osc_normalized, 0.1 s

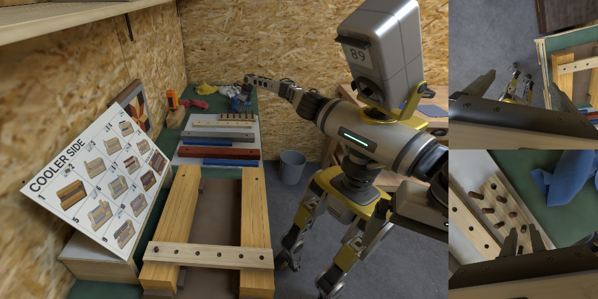R -49 -811 75, 13 -22 -97, -86 -51 0, 26. L 387 263 389, 0 0 -100, 46 -89 -1, 110. Base. Camera 729 268 737, -41 -69 -60, -85 52 -1

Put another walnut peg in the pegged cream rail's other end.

[0.001, -0.001, -0.008, 0.000, 0.000, 0.000, 0.54, 0.000, 0.000, 0.000, 0.000, 0.000, 0.000, -1.00, 0.000, 0.000, 0.000]
